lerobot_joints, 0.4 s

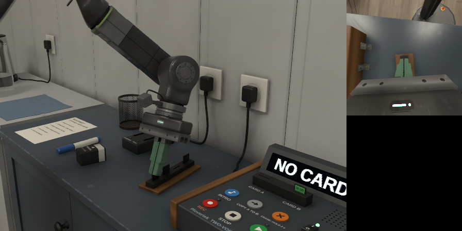R joints 71 58 73 -15 68 -30, 119 -531 44, -33 21 -92, 54 84 0, 1. Torso joints 461. Camera -696 -632 436, 95 7 -31, 8 -100 0
{"j1.pos": 71.1, "j2.pos": 57.8, "j3.pos": 73.2, "j4.pos": -15.0, "j5.pos": 67.9, "j6.pos": -30.2, "grip.pos": 1, "t1.pos": 461.1}

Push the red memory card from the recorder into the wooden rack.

{"j1.pos": 71.1, "j2.pos": 57.8, "j3.pos": 73.3, "j4.pos": -15.0, "j5.pos": 67.8, "j6.pos": -30.1, "grip.pos": 18, "t1.pos": 461.3}
